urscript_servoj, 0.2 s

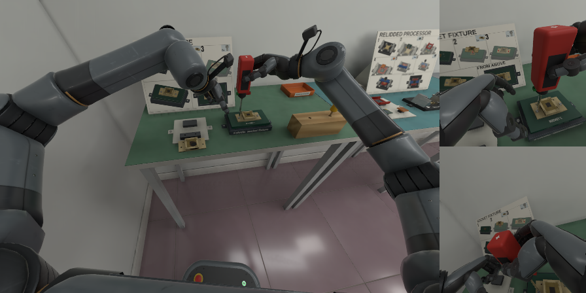R joints 54 51 -29 81 -71 51 -147, 639 -43 214, -15 90 -41, 98 18 2, 36, tips 18 19 124, 26 71 125, 6 72 124, -15 72 121. L joints 79 61 -55 101 -114 69 -92, 607 27 126, 14 -47 -87, -95 -30 1, 47, tips 17 -3 124, 27 -89 125, 6 -44 75, -13 -40 67. Torso joints 527. Base. Camera 131 5 402, 69 5 -73, 7 -100 0
servoj([0.9504, 0.8961, -0.4992, 1.4150, -1.2440, 0.8917, -2.5600]) # right
rq_move(160) # right
set_thumb([0.018, 0.019, 0.124]) # right
set_index([0.026, 0.071, 0.125]) # right
set_middle([0.006, 0.072, 0.124]) # right
set_ring([-0.015, 0.072, 0.121]) # right
servoj([1.3776, 1.0652, -0.9657, 1.7711, -1.9864, 1.2090, -1.6068]) # left
rq_move(131) # left
set_thumb([0.017, -0.003, 0.124]) # left
set_index([0.027, -0.089, 0.125]) # left
set_middle([0.006, -0.044, 0.075]) # left
set_ring([-0.013, -0.040, 0.067]) # left
set_torso([0.527])
set_base([0.000, 0.000, 0.0000])

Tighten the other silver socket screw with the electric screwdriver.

servoj([0.9607, 0.8880, -0.4963, 1.3963, -1.2287, 0.9136, -2.5800]) # right
rq_move(199) # right
set_thumb([0.022, 0.053, 0.113]) # right
set_index([0.024, 0.051, 0.119]) # right
set_middle([0.006, 0.060, 0.121]) # right
set_ring([-0.016, 0.068, 0.120]) # right
servoj([1.3767, 1.0653, -0.9661, 1.7722, -1.9874, 1.2083, -1.6058]) # left
set_middle([0.006, -0.044, 0.076]) # left
set_ring([-0.013, -0.040, 0.068]) # left
set_base([0.000, 0.000, 0.0003])
